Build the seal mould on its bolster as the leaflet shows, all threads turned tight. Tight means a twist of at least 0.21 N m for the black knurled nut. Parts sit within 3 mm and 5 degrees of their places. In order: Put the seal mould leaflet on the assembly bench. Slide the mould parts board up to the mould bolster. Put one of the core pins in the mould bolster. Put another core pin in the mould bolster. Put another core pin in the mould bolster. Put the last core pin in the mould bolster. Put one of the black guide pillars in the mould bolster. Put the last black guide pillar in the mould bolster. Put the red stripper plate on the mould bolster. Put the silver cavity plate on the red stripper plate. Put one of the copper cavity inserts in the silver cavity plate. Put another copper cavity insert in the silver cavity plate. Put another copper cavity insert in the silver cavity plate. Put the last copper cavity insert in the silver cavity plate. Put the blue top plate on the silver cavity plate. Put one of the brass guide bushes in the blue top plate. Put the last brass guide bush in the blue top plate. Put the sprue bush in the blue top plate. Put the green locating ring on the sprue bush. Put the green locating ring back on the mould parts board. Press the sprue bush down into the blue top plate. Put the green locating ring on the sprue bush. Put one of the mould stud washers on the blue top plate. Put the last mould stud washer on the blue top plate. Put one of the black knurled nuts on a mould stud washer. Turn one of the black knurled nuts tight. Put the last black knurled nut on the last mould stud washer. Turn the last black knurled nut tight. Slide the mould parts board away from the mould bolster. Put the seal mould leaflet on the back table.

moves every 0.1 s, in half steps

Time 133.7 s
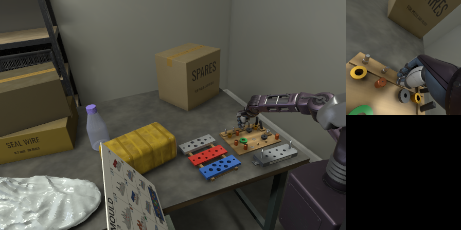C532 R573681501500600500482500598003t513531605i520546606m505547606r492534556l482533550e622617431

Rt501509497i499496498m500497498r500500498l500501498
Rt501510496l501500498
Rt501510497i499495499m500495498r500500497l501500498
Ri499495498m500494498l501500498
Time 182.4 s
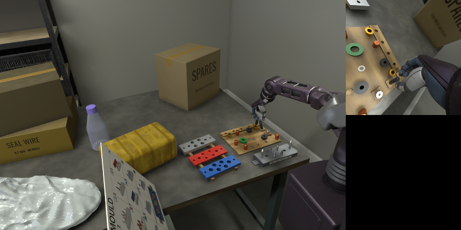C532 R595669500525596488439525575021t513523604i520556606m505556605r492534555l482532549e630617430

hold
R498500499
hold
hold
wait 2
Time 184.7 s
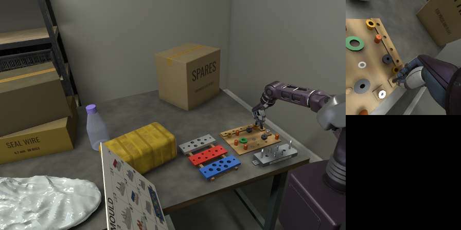C532 R596675500526596488439526575005t513529605i520546606m505548605r492534555l482532549e631620431

Rt501509497i499496498l501500498
Rl501500498
Rt501507498m500496498r500500498l500500498
Rr500500498l500500498
hold
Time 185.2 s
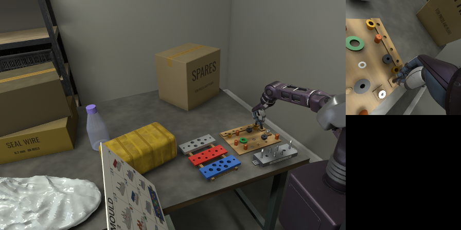C532 R596675500526596488439526575004t513530604i520546605m506549605r492534551l482533546e631620431

R501498498503500505500r500500498l500501498
R504496495507500511500
R508494494509500518500
R511494493511500525500r500501498l500501499
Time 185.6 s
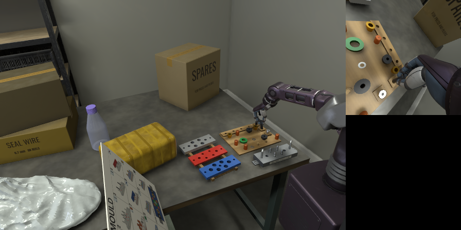C532 R597675500519598491437519576004t513530604i520546605m506548605r492534550l482534544e637620430

R511496493513500525500
R511496491511500523500e553502486
R506496494509500518500
R504498495504500512500r499501499
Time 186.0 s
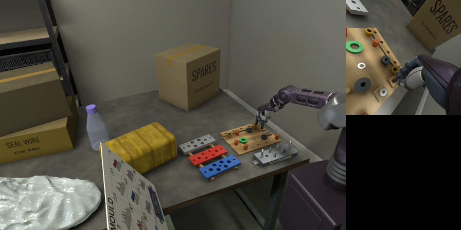C532 R598674499503600499436503576004t513530604i520546605m506548605r492535548l482534543e648620427

R501500496502500507500
hold
hold
hold
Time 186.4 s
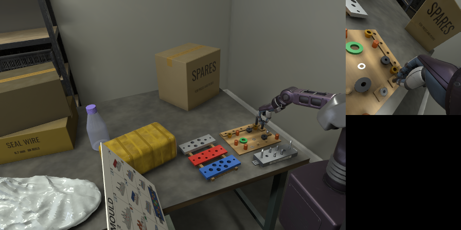C532 R599674499500600500436500577004t513530604i520546605m506548605r491536547l482534543e650621426

R499486497
R499474496
R501462485501502498500
R504458470501504498500
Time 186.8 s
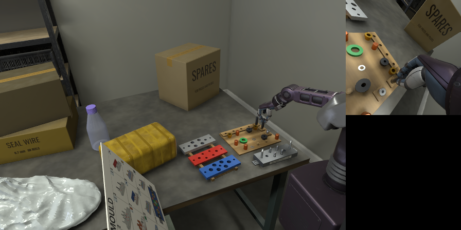C532 R599670498500600500436500577004t513530604i520546605m506548605r491536547l482534543e651619425

R510468440501512498500
R516486415499520497500
R519496399499524497500e564462454
R520502397499524497500e558468454
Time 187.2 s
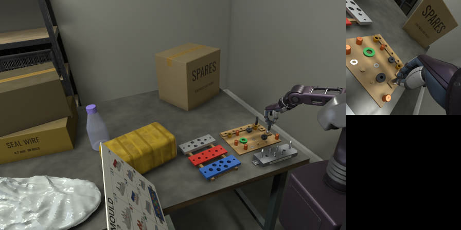C532 R602666483502600500446501584004t513530604i520546605m506548605r491536547l482534543e662611418

R520506397497522497500
R519508399497522497500
R518506407497522497500
R515506418499520497500
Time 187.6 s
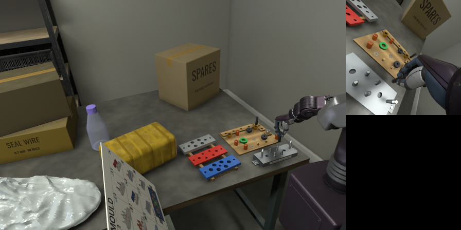C532 R606668464503600499458502591004t513530604i520546605m506548605r491536547l482534543e672609409

R509510442499512497500
R506514464498506499500
R501510484
R500504494498502499500
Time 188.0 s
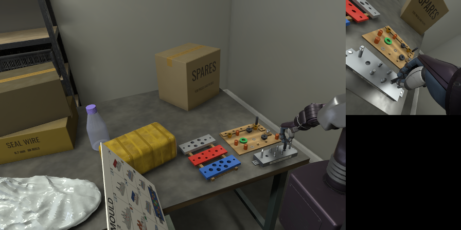C532 R608670454504600498465503594004t513530604i520546605m506548605r491536547l482534543e676611407

hold
hold
hold
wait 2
R498500499t502508497i499497499m499495498
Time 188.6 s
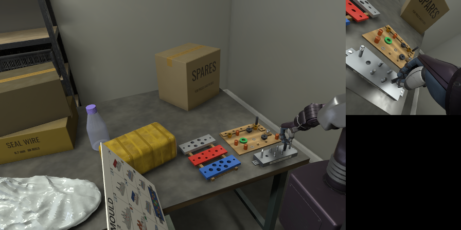C532 R608670454504600497466504594004t513530604i520546605m506548605r491536547l482534543e676611407

hold
hold
hold
hold
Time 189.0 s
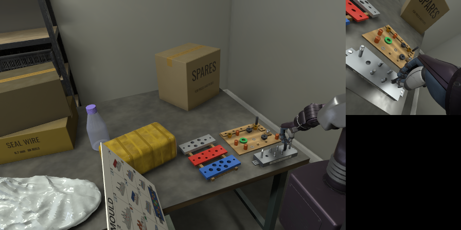C532 R608670454504600497466504594004t514531604i520546606m505548605r491536547l482534543e676611407

hold
Rt499507498m500496498
hold
hold
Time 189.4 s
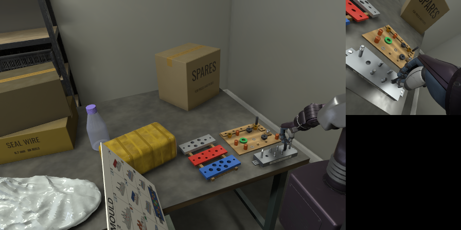C532 R608670454504600497466504594004t513531604i520546606m505548605r491536547l482534543e676611407

R498500499502500501500
R499500497504500501500
R499500497504500501500
R499500497504500501500
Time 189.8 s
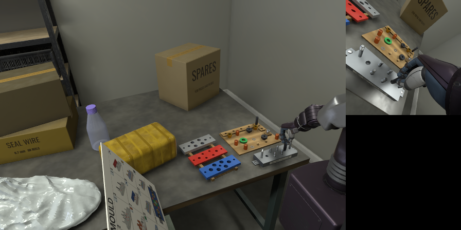C532 R608670454503600500466501594004t513531604i520546606m505548605r491536547l482534543e676611407

R499500497503500503500
R499500497503500503500
R499500497504500501500
R499502497504500501500
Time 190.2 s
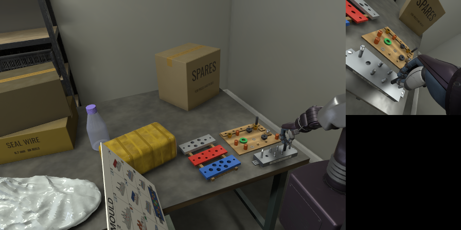C532 R608671453501600502466499594004t513531604i520546606m505548605r491536547l482534543e677612406

R501502498504500501500
R501504498
R499506497
R496508499e502500501
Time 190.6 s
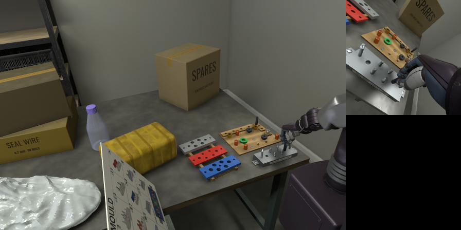C532 R608672453501600503466497594004t513531604i520546606m505548605r491536547l482534543e678613405

Re500496500
hold
hold
hold
R498504499
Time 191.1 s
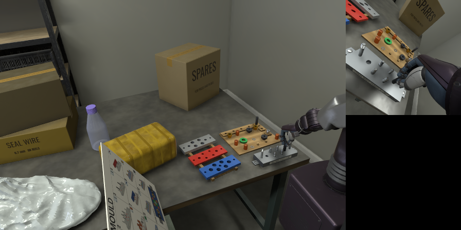C532 R608672453501600503466497594004t513531604i520546606m505548605r491536547l482534543e677613406

R498508499
R498510499
R499508497
R499504497t498507498
